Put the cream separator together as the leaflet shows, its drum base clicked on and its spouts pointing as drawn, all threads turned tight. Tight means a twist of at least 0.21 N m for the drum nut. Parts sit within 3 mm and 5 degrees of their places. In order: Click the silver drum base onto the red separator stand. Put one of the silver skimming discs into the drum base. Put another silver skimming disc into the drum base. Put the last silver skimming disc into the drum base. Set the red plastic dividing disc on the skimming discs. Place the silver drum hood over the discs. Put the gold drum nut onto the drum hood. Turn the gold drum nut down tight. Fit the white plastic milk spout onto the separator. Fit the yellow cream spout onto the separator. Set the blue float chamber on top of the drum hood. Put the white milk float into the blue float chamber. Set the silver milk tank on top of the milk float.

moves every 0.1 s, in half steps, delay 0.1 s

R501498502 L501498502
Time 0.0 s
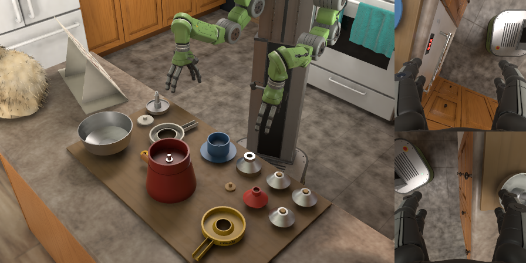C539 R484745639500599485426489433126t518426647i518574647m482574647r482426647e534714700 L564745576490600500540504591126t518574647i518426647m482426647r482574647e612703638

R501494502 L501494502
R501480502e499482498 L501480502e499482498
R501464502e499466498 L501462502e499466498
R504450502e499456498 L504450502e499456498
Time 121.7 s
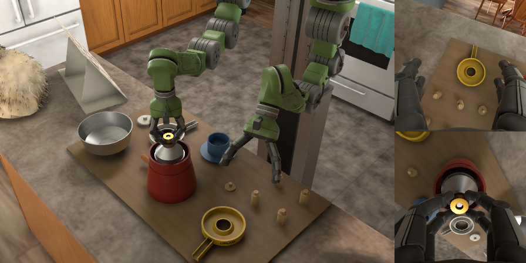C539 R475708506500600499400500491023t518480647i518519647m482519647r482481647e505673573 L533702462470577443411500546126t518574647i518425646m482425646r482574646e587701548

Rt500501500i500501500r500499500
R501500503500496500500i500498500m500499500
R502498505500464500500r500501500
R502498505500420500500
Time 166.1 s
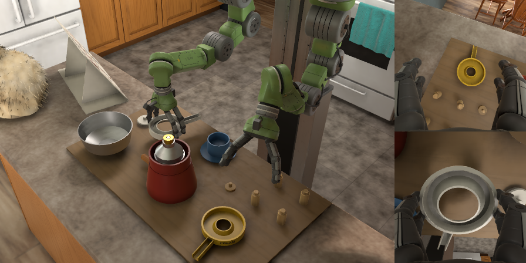C539 R469738564500600500431500572121t519428646i518565648m482566648r482428646e518690621 L533702462470577443411500546126t518574647i518425646m482425646r482574646e587703547

R507406456501544498500
R507410447501544498500
R508416440500544500500
R510422434500544500500e478454442
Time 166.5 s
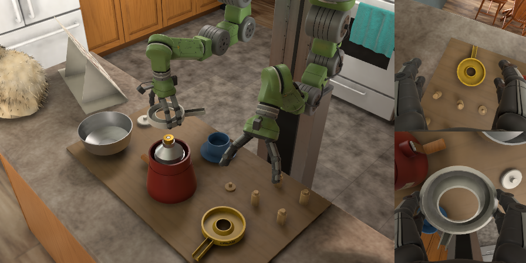C539 R470718553500600500459500591121t519428646i518565648m482566648r482428646e513678611 L533703462471577443411500546126t518574647i518425646m482425646r482574646e587703547

R511426428500544500500e478450437
R512432422500544500500e480442434 Le498504496
R512442417497544501500e482448430
R514452411497544501500e482458426
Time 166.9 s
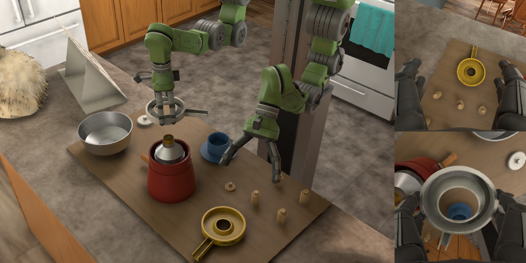C539 R472704539500600501488499599121t519428646i518565648m482566648r482428646e510669600 L533702462471577443411500546126t518574647i518425646m482425646r482574646e587703547

R512464406497544501500e484466419
R513486404497544501500e488476420
R514510411497542501500e490492428 Le498500496
R511540432497540501500e496520447 Le499496497
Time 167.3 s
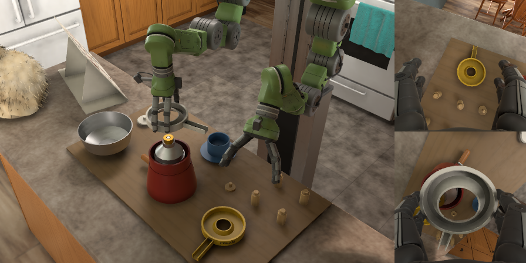C539 R475697518501600501522499598121t519428646i518565648m482566648r482428646e506660583 L533703462470577443411500546126t518574647i518425646m482425646r482574646e586703547

R505562459496534502500
R502564485496522502500r500524505
R500554500497512501500
R500538504
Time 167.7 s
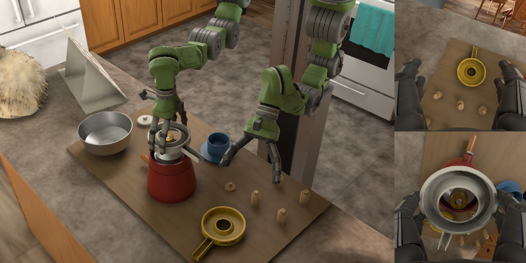C539 R476708507500600501546499589121t519428646i518565648m482567648r482428646e506667575 L533703462470577443411500546126t518574647i518425646m482425646r482574646e587703547

R500522504
hold
hold
hold
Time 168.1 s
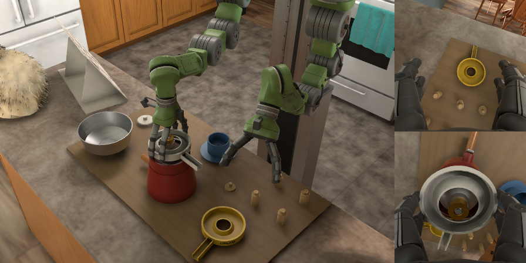C539 R476714507500600501547500588121t519428646i518565648m482567648r482428646e506671575 L533703462470577443411500546126t518574647i518425646m482425646r482574646e587703547

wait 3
R500498504
hold
R500498504
hold
hold
R499502506500498500500
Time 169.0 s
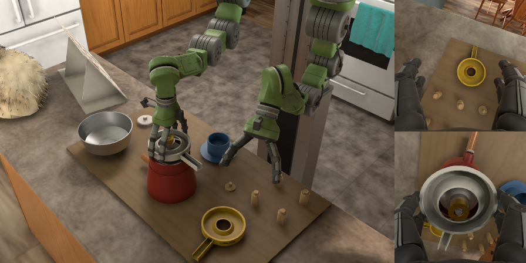C539 R476714507500600500547500588121t519428646i518565648m482567648r482428646e506672575 L533703462470577443411500546126t518574647i518425646m482425646r482574646e587703547

R499506506
R497508505500498500500
R497506505
R500506504
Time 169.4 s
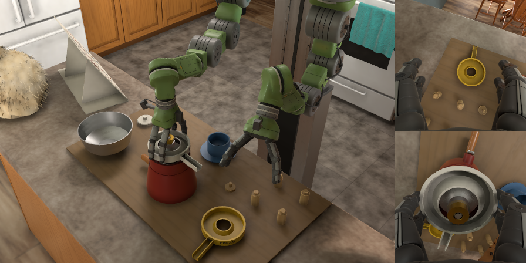C539 R475716507500600501546499589121t519428646i518565648m482567648r482428646e506673576 L533703462470577443411500546126t518574647i518425646m482425646r482574646e587703547

R500506504r500525505
R501506503
R501506503
R502504504
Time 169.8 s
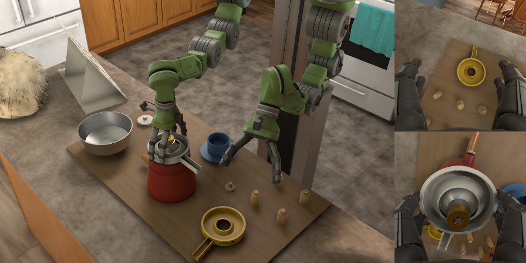C539 R475718507500600501546499589121t519428646i518565648m482567648r482428646e506674576 L533703462470577443411500546126t518574647i518425646m482425646r482574646e587703547

R502504505t500504501i500489502m500489503r500518505
R500504504t500501500i500496501m500496501r500506502
Rt500499500i500501500m500501500r500499500
Rt500498500i500501500m500501500r500499500
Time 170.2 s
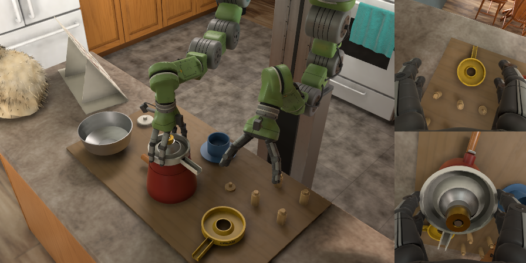C539 R475719507500600501546499589125t519426646i518567648m482569648r482426645e506675576 L533703462470577443411500546126t518574647i518425646m482425646r482574646e587703547

Rt500498500i500501500m500501500r500498500
Rt500498500i500502500m500502500r500498500
Rt500495498i500507498m500506498r500496498
Rt500492496i500513495m500511495r500492496
Rt500494496m500510495r500494496
Ri500508496m500508496r500496498
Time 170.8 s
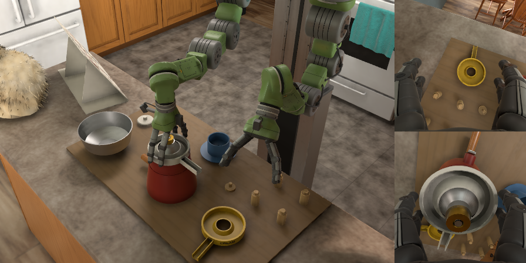C539 R475719507500600501546499589126t519419643i518578644m482578644r482419642e506675576 L533703462470577443411500546126t518574647i518425646m482425646r482574646e587703547

hold
Ri500502499
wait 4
Lt500501499i500499500m500499500r500502500
Lt500509495i500491496m500491496r500509496
Lt500518488i500482489m500482489r500519489
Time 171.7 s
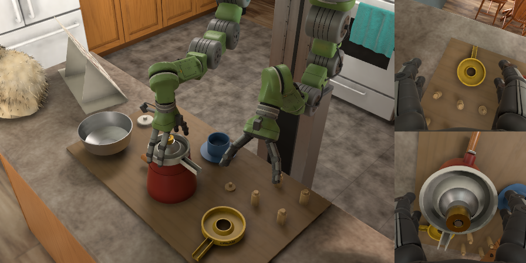C539 R475719507500600501546499589126t519418641i518582642m482581642r482418642e506675576 L533703462470577443411500546126t518575646i518425646m482425646r482575646e587703547

Lt500523483i500476484m500476484r500524484
Lt500519485i500479486m500479486r500521486
Li500487490r500513490
hold
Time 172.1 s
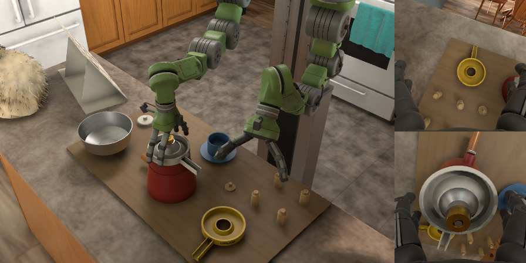C539 R475719507500600501546499589126t519418641i518582642m482581642r482418642e506675576 L533703462470577443411500546126t518599629i518400631m482400631r482599631e587703547

Lm500499499
Li500499499
R502494504 L496502502501502498500t500494505i500505504m500507504r500494504
R502484504 L492508502505506496500t500488509i500511507m500513507r500488507
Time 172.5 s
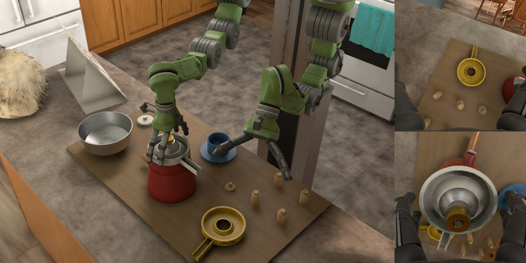C539 R475719507500600501546499589126t519418641i518582642m482581642r482418642e506674576 L533703462470577443411500546126t518601627i518398629m482398629r482601629e586703547

R499470506499496502500 L485516498509510492500t500489509i500513508m500512507r500487508
R498456508499492506500 L480524495511514488500t500489509i500511507m500511507r500488508
R489452519499486511500t500506504i500494503m500495503r500506503 L475530495513518485500t500496503i500510506r500494504
R477452537500480516500t500512505i500489505m500489505r500512505 L472538496517522482500t500495504i500506504m500505504r500495504
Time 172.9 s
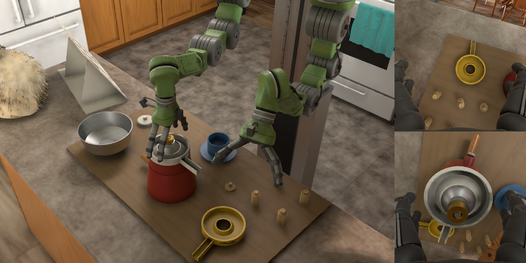C539 R475713508498600500543501590126t519418641i518582642m482582642r482418642e506672576 L530707461472582450415502552126t518589637i518410637m482410637r482589637e584701543

R465456554501476519500t500512504i500488504m500488504r500512504 L470542497520522481500t500498501i500503501m500503501r500498501
R459466564503474520500t500509502i500490502m500489502r500510502 L471542498518522480500t500495503i500505503m500507503r500493503
R454474568502474522500t500503501i500490501m500490501r500510501 L474544497517522482500t500500499i500499500m500501501r500499501
R453482570502474522500t500501500i500488500m500488500r500512500 L477546496519522483500t500497501i500504502m500505502r500495502
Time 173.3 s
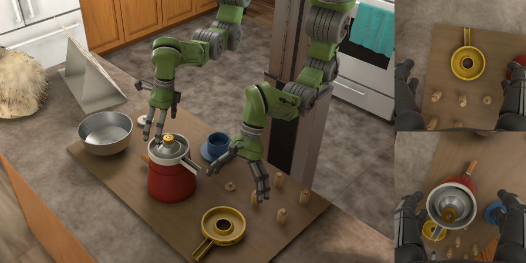C539 R468704517485599498527506596124t519430646i518570646m482570647r482430646e508670584 L524716460477592467425505566126t518585640i518417640m482417640r482584640e578695536

R453488570502472522500t500502500i500488500m500488500r500513500 L479546497520522481500t500500501i500499500m500498500r500502500
R451492571502472522500t500507500i500488500m500489500r500512500 L480548495518524480500t500499501i500504502m500502501r500498501
R451494571502474522500t500511500i500488500m500488500r500512500 L483548497517524482500t500497502i500506503m500504502r500496502
R452494572502474522500t500511500i500488500m500488500r500513500 L487548499516522484500t500499500i500499500m500499500r500501500
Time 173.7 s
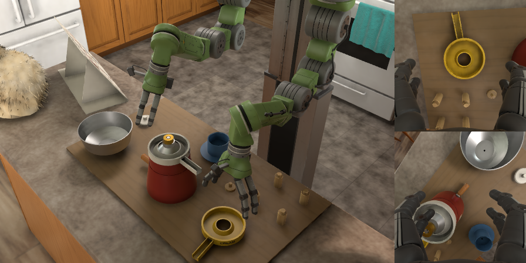C539 R456701534468594492502509600103t519436647i518555647m482555647r482446646e510678600 L519729459488598486441504580126t518583641i518419642m482418642r482582642e570688526

R452496572502474522500t500510500i500488500m500488500r500512500 L491542500515518486500t500501500m500498499r500502499
R452500572500474521500t500509500i500488500m500488500r500512500 L495534502512516486500
R452502572500474521500t500509500i500488500m500488500r500512500 L497528501508512491500
R453502570502474522500t500509500i500488500m500488500r500512500 L499520502505506496500
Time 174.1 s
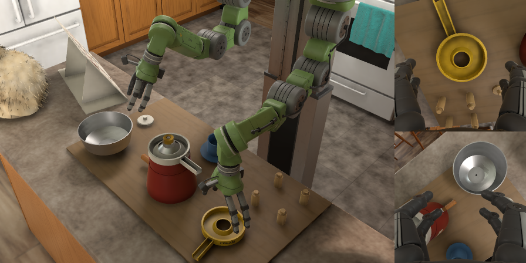C539 R444700549456588484480508598076t519449647i518541647m482541647r482460646e513686613 L517738459499600499452501588126t518583642i518417642m482417641r482583641e565684520

R454502568502474522500t500510500i500488500m500488500r500512500 L501512503
R455502567500474521500t500510500i500488500m500488500r500512500
R458504561501478519500t500511500i500495500m500495500r500505500
R466504552500482516500t500512500i500495500m500495500r500505500
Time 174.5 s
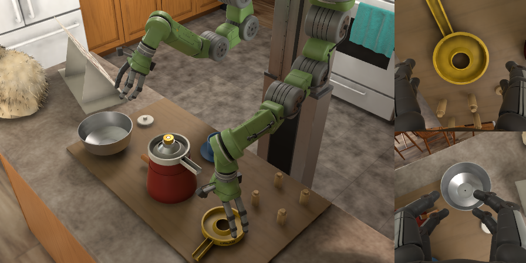C539 R435701561447581475462504593053t519459647i518529647m482528647r482472647e515692621 L517741459500600500454500589126t518583642i518417642m482417641r482583641e564684520

R475504541500488512500t500512500i500497500m500497500
R481502529t500502500i500498500
R488500516t500504499i500491498m500491498r500508498
R496500507500500500500t500503500i500499500m500499500r500501500
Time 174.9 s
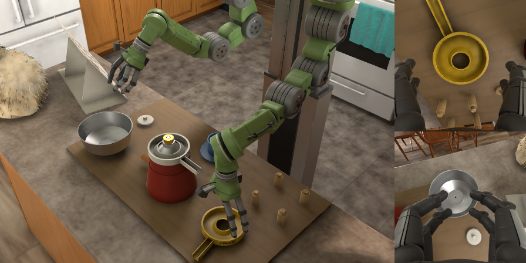C539 R428701570443577470453500588036t519472647i518524647m482524647r482477647e516696627 L517741459500600500454500589126t518583642i518417642m482417641r482583641e564684520

Rt500504499i500497499m500497499r500502499
Rt500508498i500493498m500493498r500507498
Rt500501500i500502501m500502501r500498501
Rt500501501m500504501
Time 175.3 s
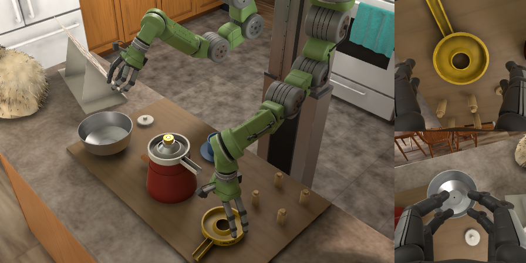C539 R428701571443577470453500588024t519477645i518518645m482517645r482482645e516696627 L517741459500600500454500589126t518583642i518417642m482417641r482583641e564684520

Rr500494502
R503500499
hold
hold
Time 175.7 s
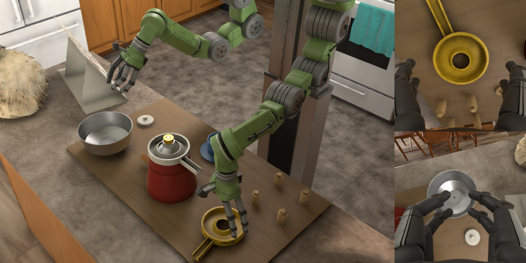C539 R428702570443577470453500588029t519477647i518522647m482522647r482478647e516696627 L517741459500600500454500589126t518583642i518417642m482417641r482583641e564684520

hold
L502514501
L502532501
L503542502
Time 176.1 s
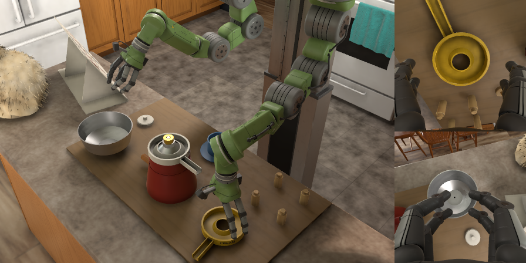C539 R428702570443577470453500588030t519477647i518522647m482523647r482477647e516696627 L517743458500600500454500589126t518583642i518417642m482417641r482583641e564685520

L503542502
L502538501498500499500
L501530503t500495503i500505503m500502502r500498502
L501518503t500489505i500510505m500508505r500492505
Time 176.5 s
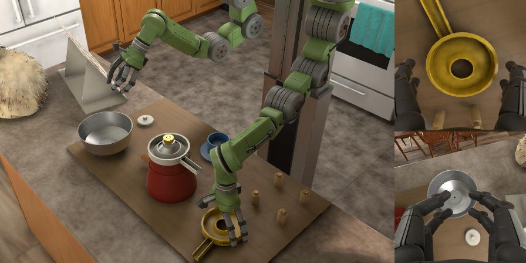C539 R428702570443577470453500588030t519477647i518522647m482523647r482477647e516696627 L517753458500600500454500589126t518583642i518418642m482417641r482583641e564689520

L503510502t500486504i500514504m500512505r500488505
Li500513503m500513504r500487504
Lt500497501i500507501m500510502r500489502
L501498503t500511497i500501501m500504501r500496501
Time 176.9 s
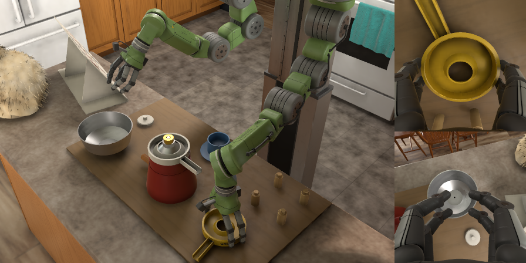C539 R428702570443577470453500588030t519477647i518522647m482523647r482477647e516696627 L517755458500600500454500589124t518570646i518430646m482429646r482571646e564690520

Lt500506499i500508503m500506503r500494503
Lt500499500i500516504m500514504r500485504
Lt500490503i500521504m500520505r500479505
hold
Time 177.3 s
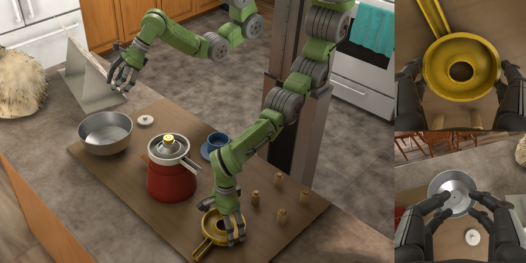C539 R428702570443577470453500588030t519477647i518522647m482523647r482477647e516696627 L517754458500600499454501589125t518575645i518433648m482433648r482571646e564690520

Li500518503
Lm500516503
hold
L503500502
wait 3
L501494503
L501486503
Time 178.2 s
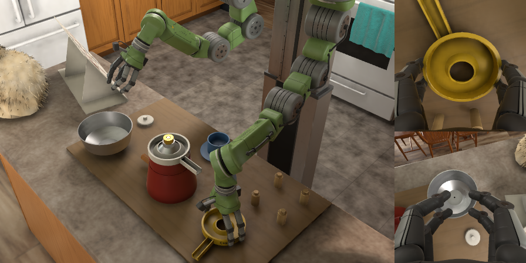C539 R428702570443577470453500588030t519477647i518522647m482523647r482477647e516696627 L517754459500600499454501589123t519573646i518434648m482434648r482571646e564690520

L502474501
L502466501
L502454501
L501446503
